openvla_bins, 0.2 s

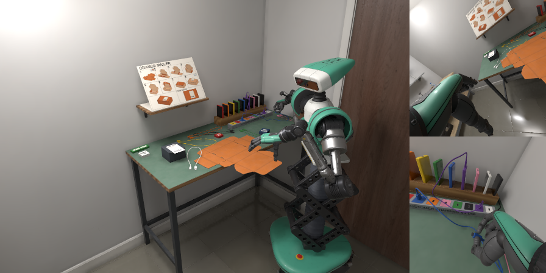R 573 -190 2341, -32 90 30, -30 -40 87, 1, tips 18 36 107, 19 59 108, 7 45 62, -11 43 56, -22 42 51. L 271 76 1337, -19 82 54, 83 43 -36, 96, tips 15 12 123, 21 -106 124, 4 -106 125, -13 -107 122, -28 -104 102. Base. Camera 1763, -4 -91 -42

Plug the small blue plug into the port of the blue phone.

118 158 134 126 126 134 0 128 128 128 128 128 128 128 128 128 128 128 128 128 128 128 128 128 128 128 128 128 255 128 128 128 128 128 128 128 128 128 128 128 128 128 128 128 128 128 128
